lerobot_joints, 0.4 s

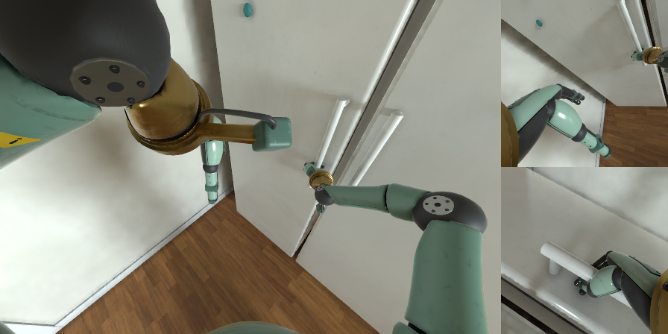R joints 120 33 30 96 14 51 -126, 577 -289 985, 58 -73 -36, 79 62 0, 0, tips 11 42 101, 18 39 104, 4 31 99. L joints 155 18 87 83 116 99 -114, 328 30 1239, 0 0 -100, -100 0 0, 81, tips 13 10 103, 18 -89 104, 3 -89 105. Torso joints 678. Camera 144 -17 1422, 72 -2 -70, -4 -100 -1
{"right_j1.pos": 120.0, "right_j2.pos": 33.0, "right_j3.pos": 29.6, "right_j4.pos": 96.2, "right_j5.pos": 13.9, "right_j6.pos": 51.0, "right_j7.pos": -126.5, "right_grip.pos": 0, "right_thumb_x.pos": 11.3, "right_thumb_y.pos": 42.3, "right_thumb_z.pos": 101.0, "right_index_x.pos": 17.9, "right_index_y.pos": 39.0, "right_index_z.pos": 104.3, "right_middle_x.pos": 4.2, "right_middle_y.pos": 31.1, "right_middle_z.pos": 99.5, "left_j1.pos": 155.4, "left_j2.pos": 18.4, "left_j3.pos": 87.2, "left_j4.pos": 82.7, "left_j5.pos": 115.9, "left_j6.pos": 99.0, "left_j7.pos": -113.9, "left_grip.pos": 100, "left_thumb_x.pos": 12.7, "left_thumb_y.pos": 10.3, "left_thumb_z.pos": 103.3, "left_index_x.pos": 17.8, "left_index_y.pos": -89.0, "left_index_z.pos": 104.3, "left_middle_x.pos": 3.5, "left_middle_y.pos": -89.5, "left_middle_z.pos": 105.3, "t1.pos": 677.7}

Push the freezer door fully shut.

{"right_j1.pos": 119.7, "right_j2.pos": 33.8, "right_j3.pos": 29.0, "right_j4.pos": 95.5, "right_j5.pos": 12.8, "right_j6.pos": 49.9, "right_j7.pos": -126.0, "right_grip.pos": 0, "right_thumb_x.pos": 11.3, "right_thumb_y.pos": 38.7, "right_thumb_z.pos": 101.2, "right_index_x.pos": 18.0, "right_index_y.pos": 43.1, "right_index_z.pos": 104.9, "right_middle_x.pos": 4.2, "right_middle_y.pos": 34.7, "right_middle_z.pos": 99.8, "left_j1.pos": 155.1, "left_j2.pos": 17.5, "left_j3.pos": 87.1, "left_j4.pos": 81.9, "left_j5.pos": 115.8, "left_j6.pos": 98.9, "left_j7.pos": -114.1, "left_grip.pos": 100, "left_thumb_x.pos": 12.7, "left_thumb_y.pos": 10.3, "left_thumb_z.pos": 103.3, "left_index_x.pos": 17.8, "left_index_y.pos": -89.0, "left_index_z.pos": 104.3, "left_middle_x.pos": 3.5, "left_middle_y.pos": -89.5, "left_middle_z.pos": 105.3, "t1.pos": 677.7}
